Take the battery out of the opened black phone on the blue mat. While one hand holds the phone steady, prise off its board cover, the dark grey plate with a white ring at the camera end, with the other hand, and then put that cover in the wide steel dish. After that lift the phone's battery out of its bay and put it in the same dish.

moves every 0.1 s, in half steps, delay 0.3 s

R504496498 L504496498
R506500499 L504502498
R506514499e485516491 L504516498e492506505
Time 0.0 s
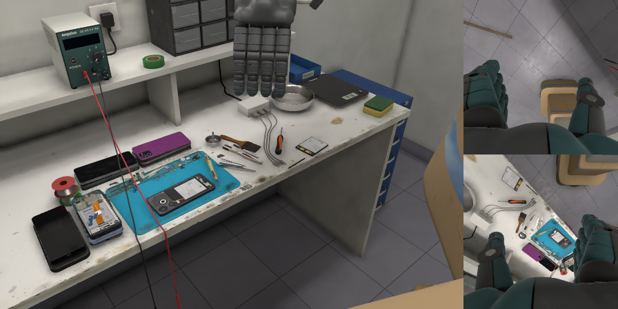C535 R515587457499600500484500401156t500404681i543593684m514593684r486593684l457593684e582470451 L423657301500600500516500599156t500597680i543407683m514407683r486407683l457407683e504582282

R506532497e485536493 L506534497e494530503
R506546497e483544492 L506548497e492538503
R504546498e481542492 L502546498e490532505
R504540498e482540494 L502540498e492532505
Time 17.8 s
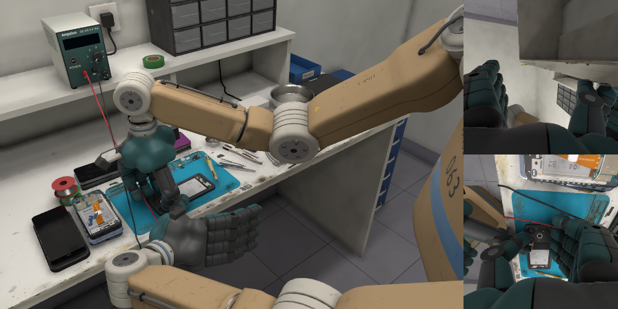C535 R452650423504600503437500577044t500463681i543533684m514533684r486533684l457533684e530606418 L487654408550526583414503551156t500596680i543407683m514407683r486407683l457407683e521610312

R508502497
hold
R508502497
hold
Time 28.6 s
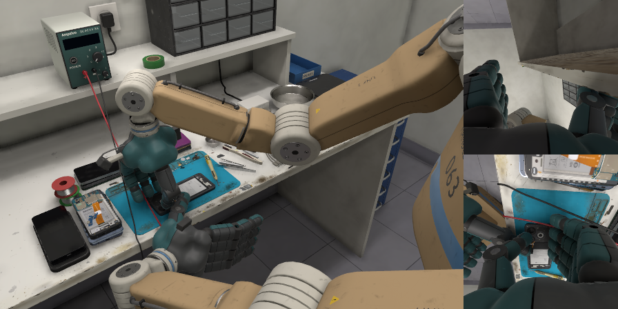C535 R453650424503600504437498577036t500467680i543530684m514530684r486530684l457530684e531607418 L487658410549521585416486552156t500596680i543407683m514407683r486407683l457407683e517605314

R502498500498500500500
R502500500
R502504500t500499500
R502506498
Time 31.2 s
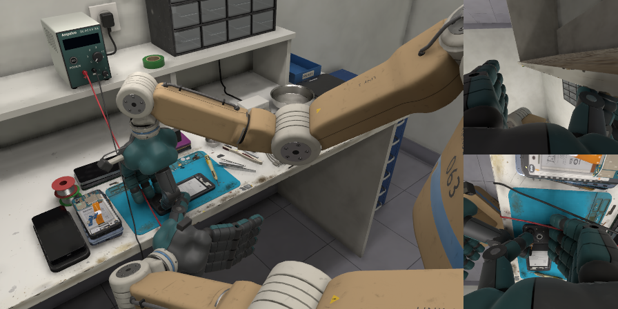C535 R453652425503600504437499578033t500470679i543529683m514529683r486529683l457528683e531607418 L487658410549521585416486552156t500596680i543407683m514407683r486407683l457407683e517604314

R504488496 Lt500498501
R504486498
R502484498t500517494i500492498m500492498r500492498l500492498
R500482498t500515495l500493498 Lt500498501
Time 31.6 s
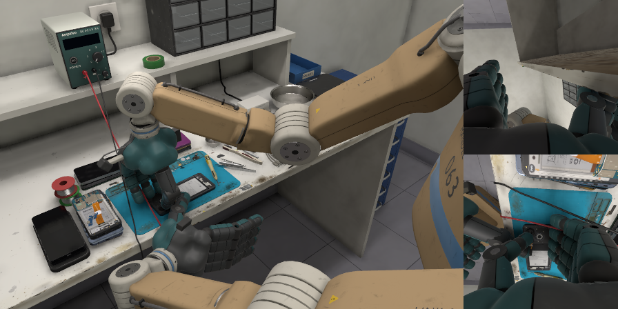C535 R453651424503600503437499578031t500471679i543528683m514528683r486528683l457528683e531607418 L487658410549521585416486552156t500596680i543407683m514407683r486407683l457407683e517605314

R500486498
Ri500493498m500493498r500493498
hold
hold
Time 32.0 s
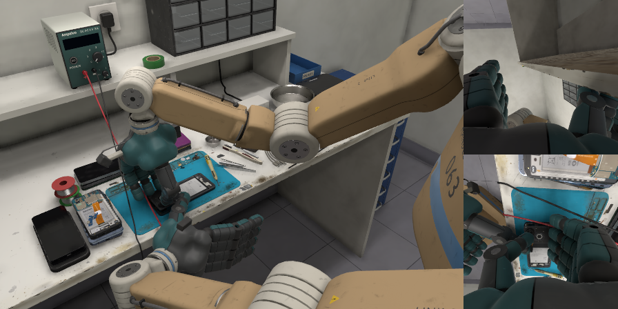C535 R453649424503600503437500578030t500472679i543528683m514528683r486528683l457528683e531606419 L487658410549521585416486552156t500596680i543407683m514407683r486407683l457407683e517604314

R502490498e494486497 L513494491e492482503
R502476498e494472497 L513480491e488462505
R502462498e494456497 L513462491e479432510
R502456498e494448495 L511450491e481426508
R504464496t500514496e494454495 L511454491t500501500e492444503
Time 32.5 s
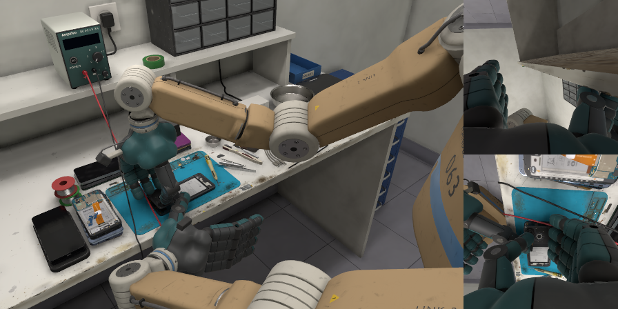C535 R453647424504600503437500578030t500472679i543528683m514528683r486528683l457528683e531604419 L487657410549521585416487552156t500596680i543407683m514407683r486407683l457407683e517602314

R504482496e494472495 L513474489e498472500
Le498488500
hold
Rt500513496
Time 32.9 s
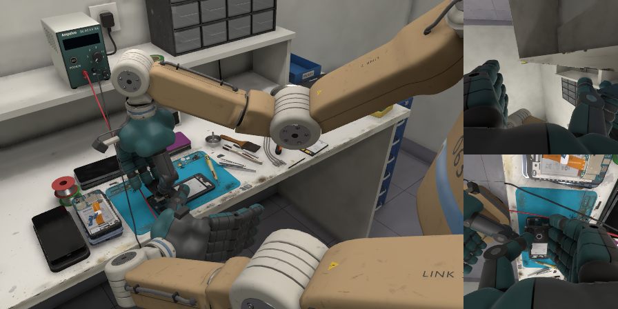C535 R453640424504600503437500578030t500472679i543528683m514528683r486528683l457528683e531597419 L487650409549522584415489552156t500596681i543407683m514407683r486407683l457407683e515592315

hold
Rl500494499
Ri500494499m500494499r500494499
Rt500512497
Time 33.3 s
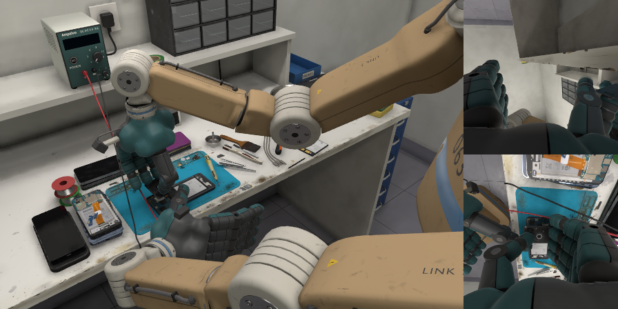C535 R453641424504600503437500578030t500472679i543528683m514528683r486528683l457528683e531597418 L487651409549522584415489552156t500597680i543407683m514407683r486407683l457407683e514591315

R500494500 L511490489e509514493
R495490508502500504500t500511497 L510490479498500502500e530548477
R493488513501500508500t500509498i500495499m500495499r500495499l500495499 L509490467496500502500
R496486520501500508500t500508498i500496499m500496499r500496499l500496499 L509492463
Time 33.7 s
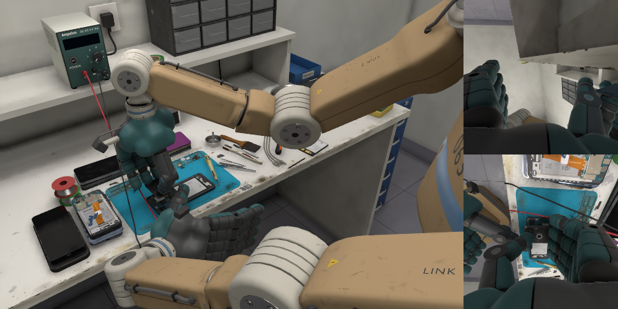C535 R453641425504600503437500578030t500472679i543528683m514528683r486528683l457528683e531597418 L487651409549522584415489552156t500597681i543407683m514407683r486407683l457407683e514591315

R500484528503500508500t500507498i500497499m500497499r500497499l500497499 L507492464498500502500
R512486543505500510500t500506499 L504492472
R531486559505500510500t500505499i500498499m500498499r500498499l500498499 L502492478498500502500
R546486572503500510500t500504499 L497496484
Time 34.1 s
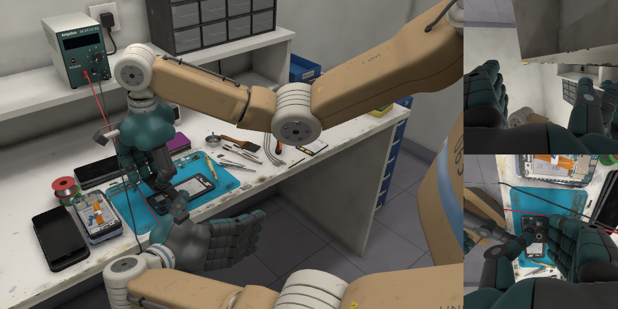C535 R451638430498600505437495577030t500471679i543527683m514527683r486527683l457527683e532597422 L487650402549525584415490552156t500597681i543407683m514407683r486407683l457407683e524605308

R555486579503500508500 L491498487500498504500
R561488586503502506500 L485500487497496508500
R565490588504502504500t500505499 L481500484497494510500
R568492592 L479500484497494510500
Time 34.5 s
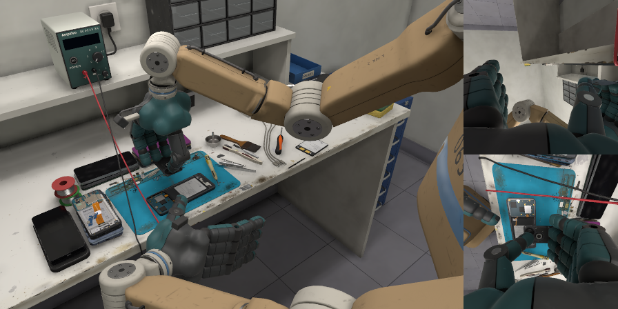C535 R458636443491599508438488577030t500471679i543527683m514527683r486527683l457527683e540600430 L486651399548527583415490552156t500597681i543407683m514407683r486407683l457407683e525607307

R570494592502502502500t500506498 L479502484497494512500
R572494595 L485500487
R574494593 L497498492
R574492593502502500500i500497499m500497499r500497499l500497499
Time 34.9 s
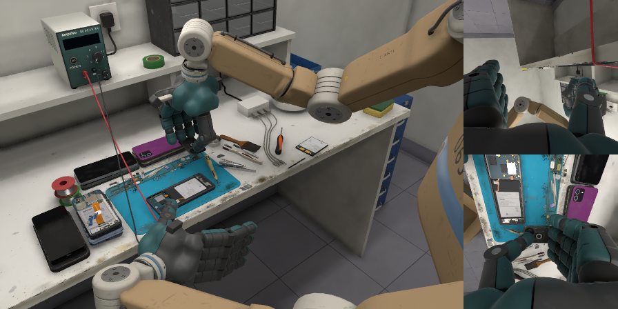C535 R474635465487599510439484578030t500471679i543527683m514527683r486527683l457527683e560599452 L480652396542533585414484549156t500597681i543407683m514407683r486407683l457407683e525608304

R576492591t500507498
R579494589502502498500m500496499r500496499
R581496587502502496500i500496499l500496499
R583496585504502496500
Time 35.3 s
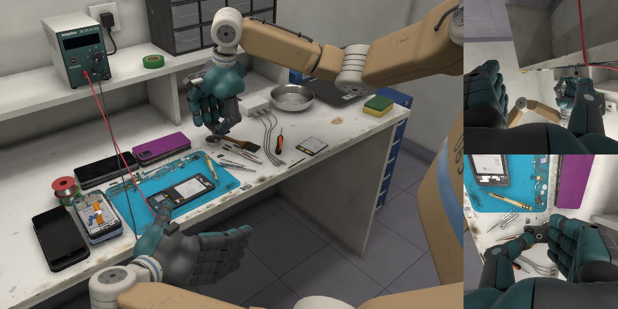C535 R488634483487598511440483578030t500472679i543528683m514528683r486528683l457528683e574593464 L480652396541533585414483548156t500597681i543407683m514407683r486407683l457407683e524608304

R583494585504502496500
R583494585
R581496583502502498500
R579496581
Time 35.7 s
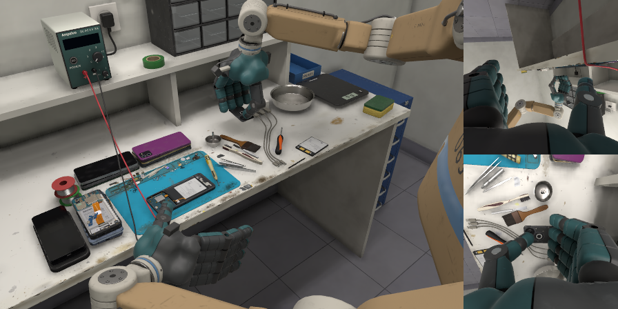C535 R508634505489599513441483579030t500472679i543528683m514528683r486528683l457528683e596576477 L480652396541533585414483548156t500597681i543407683m514407683r486407683l457407683e524608304

R579496579502500498500
R576500573502500498500
R571504566
R569504562502502500500
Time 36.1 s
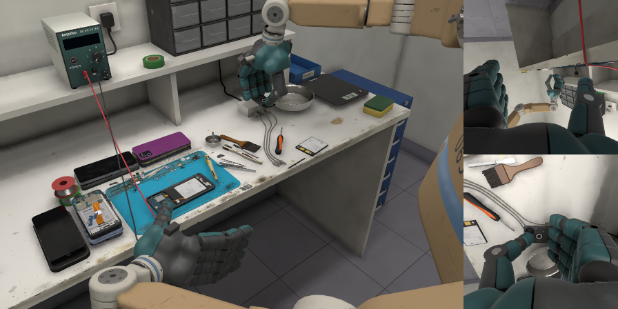C535 R525634524491599514441483579030t500472679i543528683m514528683r486528683l457528683e607561481 L480652396541533585414483548156t500596681i543407683m514407683r486407683l457407683e524608304

R567504558
R565504556500502502500
R564506554
R547502538
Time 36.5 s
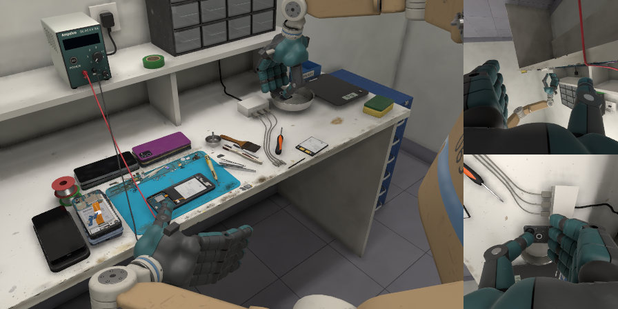C535 R537636536491599515441483579030t500472679i543528683m514528683r486528683l457528683e612556481 L480652396541533585414483548156t500596681i543407683m514407683r486407683l457407683e524608303

R521498512
hold
R503494494
hold
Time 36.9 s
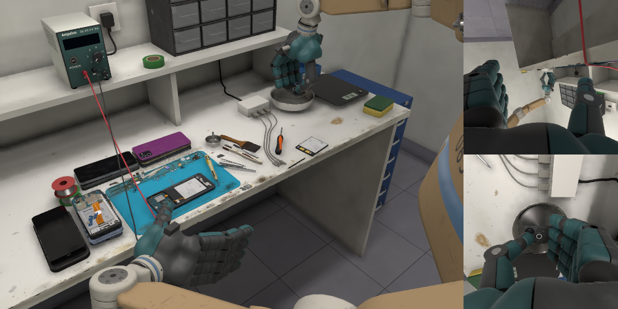C535 R548638547490599514442483580030t500472679i543528683m514528683r486528683l457528683e615553481 L480652396541533585414483548156t500596681i543407683m514407683r486407683l457407683e524608303

R504506498
R504518502
R504526504
R504528504
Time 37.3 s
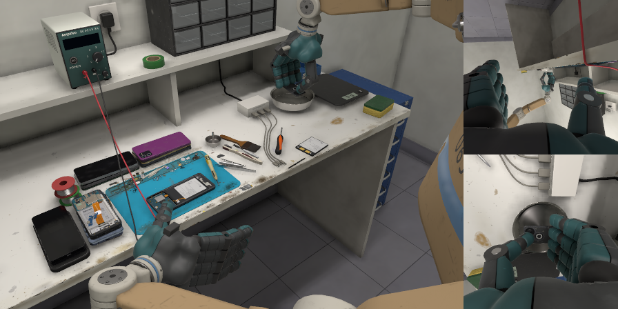C535 R548639547490598514442483580030t500472679i543528683m514528683r486528683l457528683e614554481 L480652396541533585414483548156t500596681i543407683m514407683r486407683l457407683e524607303

R504522502
R504516498
R502510496
R502510496
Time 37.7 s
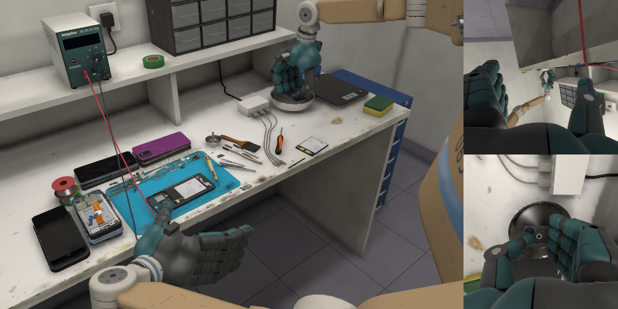C535 R549645548490599514442483580030t500472679i543528683m514528683r486528683l457528683e613560481 L480652396541533585414483548156t500596681i543407683m514407683r486407683l457407683e524608303

R504504498
hold
hold
R502494496
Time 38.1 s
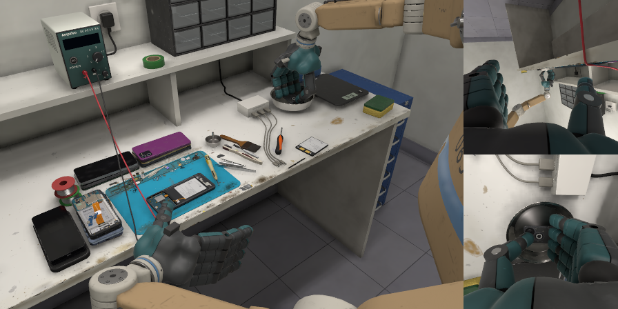C535 R548649548490599514442483580030t500472679i543528683m514528683r486528683l457528683e612564480 L480652396541533585414483548156t500596681i543407683m514407683r486407683l457407683e524608303

Rt500504499i500498500m500498500r500498500l500498500
Rt500497500i500503500m500503500r500503500l500503500
Rt500491501i500507500m500507500r500507500l500508500
Rt500489501i500508500m500509500r500509500l500508500
Rt500488501
Rt500490501m500503500r500503500
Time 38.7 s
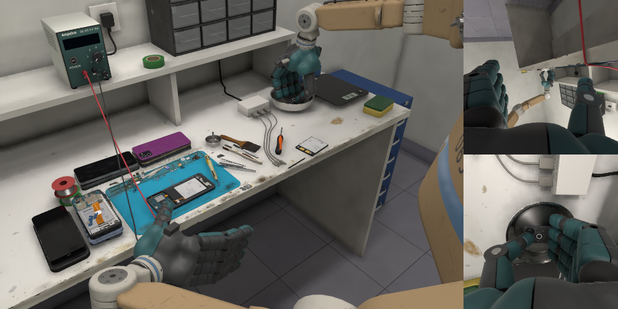C535 R548649548490598514442483580030t500472679i543528683m514528683r486528683l457528683e612564480 L480652396541533585414483548156t500596681i543407683m514407683r486407683l457407683e524608303

Rt500492501
Rt500493501
hold
hold
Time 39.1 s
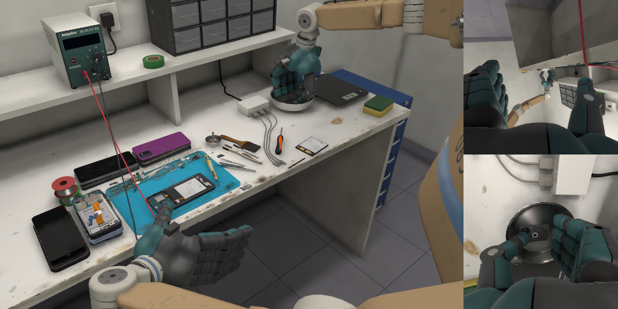C535 R548648548490598514442483580049t500461680i543536683m514536683r486536683l457536683e612564480 L480652396541533585414483548156t500596681i543407683m514407683r486407683l457407683e524608303

hold
hold
hold
R505498494t500497500i500498500m500498500r500498500l500498500
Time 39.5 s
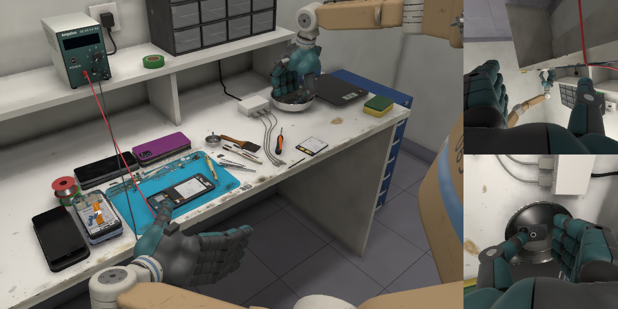C535 R548648548490599514442483580051t500459680i543536683m514536683r486536683l457536683e611564480 L480652396541533585414483548156t500596681i543407683m514407683r486407683l457407683e524608303

R507498493498500500500t500505499
R509498491t500513497i500495499m500495499r500495499l500495499
R507498491t500516496i500495499m500495499r500495499l500495499
R507496491500500500500t500519494i500493498m500493498r500493498l500493498
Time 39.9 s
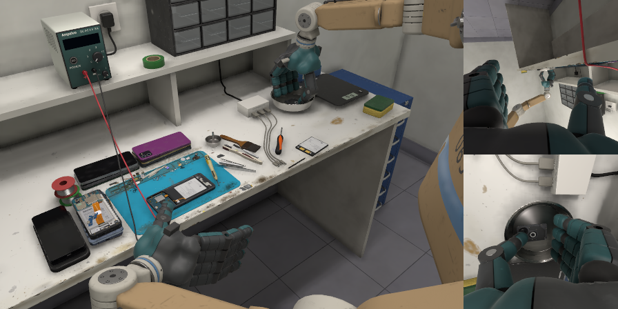C535 R549648548490599514442483580051t500459680i543536683m514536683r486536683l457536683e612564480 L480652396541533585414483548156t500596681i543407683m514407683r486407683l457407683e524608303

R507494493498500498500t500515496i500494499m500494499r500494499l500494499
R507494493t500511497
R505496492498500498500t500505499
R507496493498500498500
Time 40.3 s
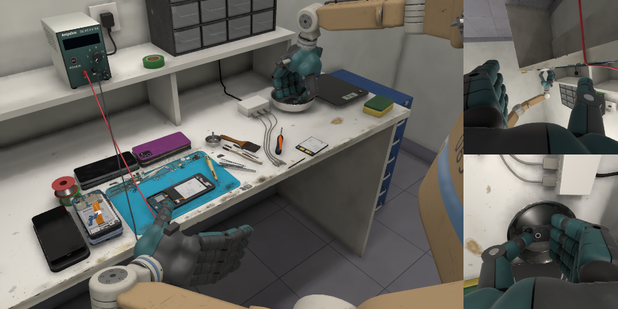C535 R550649547491599512442485580029t500474676i543529682m514529682r486529682l457529682e612564480 L480652396541533585414483548156t500596681i543407683m514407683r486407683l457407683e524608303

R506496495496500498500t500503499i500499499m500499499r500499499l500499499
R506498499494500495500t500503499
R502498498493500493500
R500498498493500493500 L502496498
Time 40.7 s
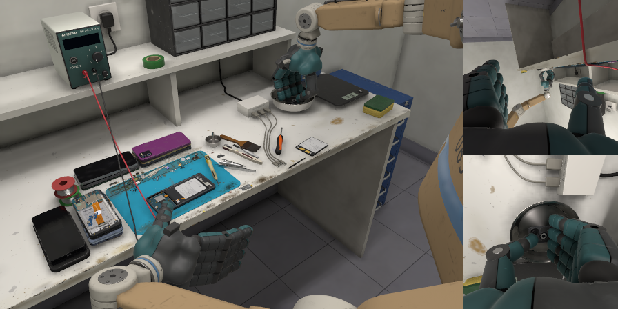C535 R550649546493599511441487580019t500481674i543526682m514526682r486526682l457526682e612564480 L480652396541533585414483548156t500596681i543407683m514407683r486407683l457407683e524608303

R500498496492500495500
hold
hold
hold
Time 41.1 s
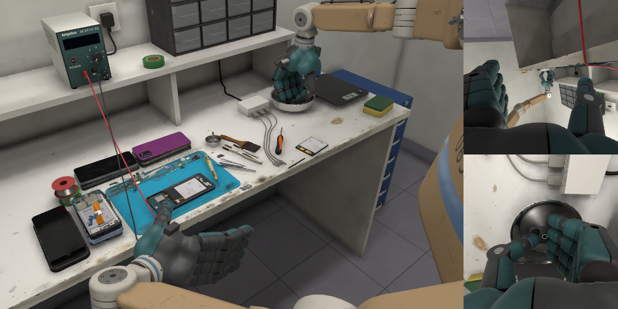C535 R550650546497600504441495581016t500484674i543525681m514525681r486525681l457525681e604568480 L479652396541533585414483548156t500596681i543407683m514407683r486407683l457407683e524607304

hold
R502496496
hold
hold
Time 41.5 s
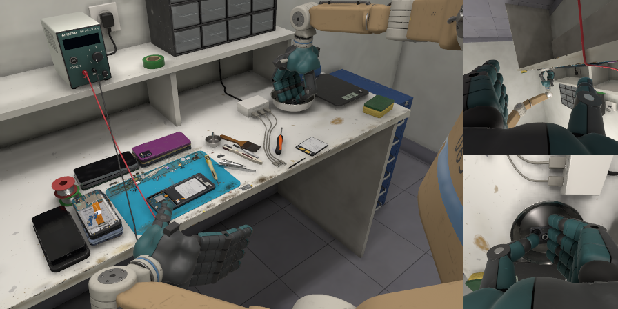C535 R550650546498600503441496581015t500484674i543525681m514525681r486525681l457525681e604568479 L480652396541533585414483548156t500596681i543407683m514407683r486407683l457407683e524607303

hold
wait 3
R504494498496500496500
R502494500493500493500t500498501i500501501m500501501r500501501l500501501
R498496498494500495500t500493502i500503501m500503501r500503501l500503501
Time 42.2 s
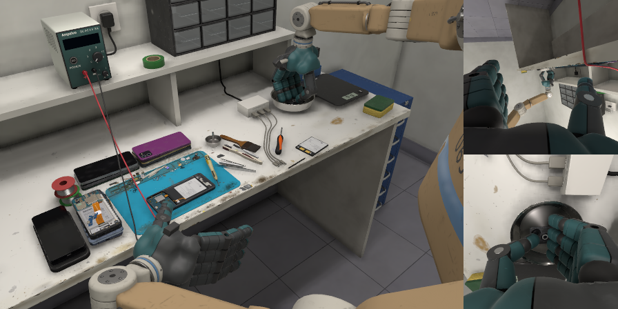C535 R550650546498600503441496581015t500484674i543525681m514525681r486525681l457525681e604568479 L479652396541533585414483548156t500596681i543407683m514407683r486407683l457407683e524607303

R500494496498500498500t500494502
Rt500493503i500502501m500502501r500502501l500502501
R504494498t500488505i500504502m500504502r500504502l500504502
R502494500t500486505i500504502m500504502r500504502l500504502
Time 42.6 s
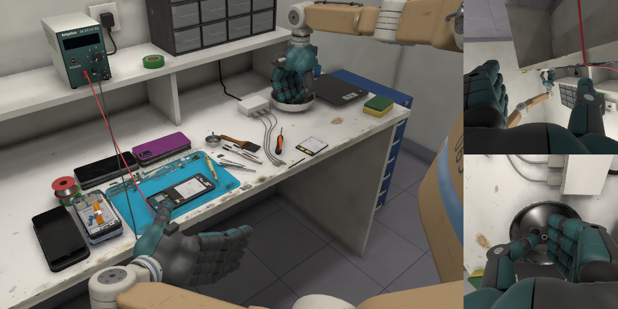C535 R550650547501600499441501581020t500481675i543527681m514527681r486527681l457527681e597570479 L479652396541533585414483548156t500596681i543407683m514407683r486407683l457407683e524607304

R500494498t500486504i500504501m500504501r500504501l500504501
R500494498t500486503i500504501m500505501r500505501l500504501
Rt500488502
R502494496t500490501i500502500m500502500r500502500l500502500
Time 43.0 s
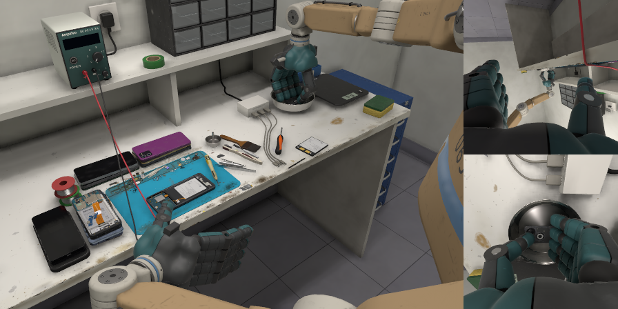C535 R549650547501600499441501581035t500470679i543531683m514531683r486531683l457531683e595570479 L480652396541533585414483548156t500596681i543407683m514407683r486407683l457407683e524607303

Rt500493501
Ri500501500m500501500r500501500l500501500
Rl500502500
Rt500497500
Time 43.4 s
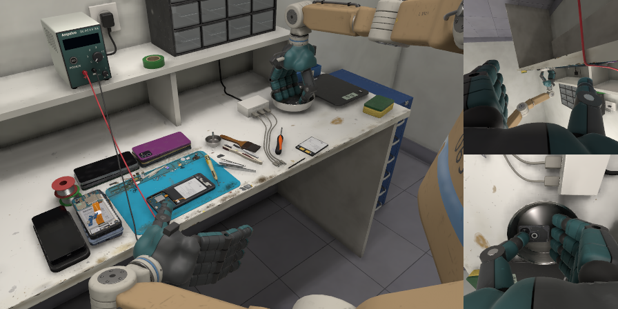C535 R549650548501600499441501581047t500460681i543533683m514533683r486533683l457533683e594570479 L479652396541533585414483548156t500596681i543407683m514407683r486407683l457407683e524607303

Rt500498500
Rt500499500
Rt500501500
Rt500499500i500499500m500499500r500499500l500499500
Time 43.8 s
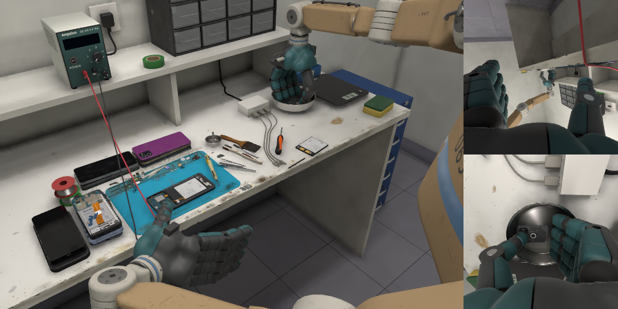C535 R549650548501600499441501581049t500459681i543534683m514534683r486534683l457534683e594570479 L479652396541533585414483548156t500596681i543407683m514407683r486407683l457407683e524607304

R505492494t500505499i500498500m500498500r500498500
R505488494502500502500t500514497i500495499m500495499r500495499l500495499
R505488492t500521494i500492498m500492498r500492498l500492498
R505492492t500525492i500490498m500490498r500490498l500490498
Rt500518493i500493498m500493498r500493498l500493498
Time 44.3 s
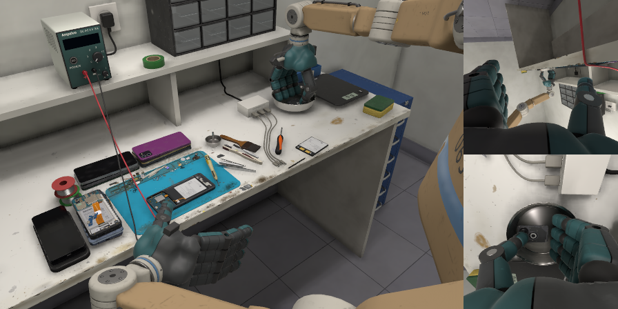C535 R549650548501600499441501581047t500460681i543533683m514533683r486533683l457533683e594570479 L479652396541533585414483548156t500596681i543407683m514407683r486407683l457407683e524607304

Rt500509497i500497499m500497499r500497499l500497499
Rt500497501i500502500m500502500r500502500l500502500
R505494492t500491504i500504501m500504501r500504501l500504501
Rt500496502i500502501m500502501r500502501l500502501
